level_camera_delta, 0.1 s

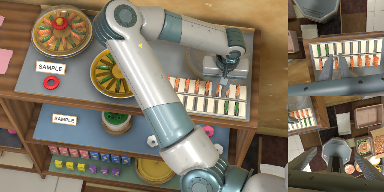R 427 1068 575, 0 100 0, 88 0 -47, 128. L 222 1298 783, -2 100 1, -100 -2 8, 18. Base. Camera 2213, -1 86 51, 100 1 0

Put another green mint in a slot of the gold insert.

R500500500500500500500 L533528485499507498500 B500500500
